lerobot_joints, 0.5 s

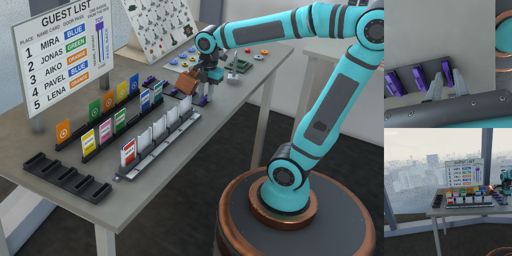R joints 5 -20 134 0 66 -90, 421 -30 808, 0 0 -100, -100 9 0, 24. Camera -102 1331 1666, 32 -76 -57, -91 -42 6
{"j1.pos": 4.6, "j2.pos": -19.8, "j3.pos": 133.9, "j4.pos": -0.2, "j5.pos": 66.0, "j6.pos": -89.6, "grip.pos": 21}

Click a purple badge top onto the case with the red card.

{"j1.pos": 4.9, "j2.pos": -19.7, "j3.pos": 134.3, "j4.pos": 0.3, "j5.pos": 65.3, "j6.pos": -90.0, "grip.pos": 0}
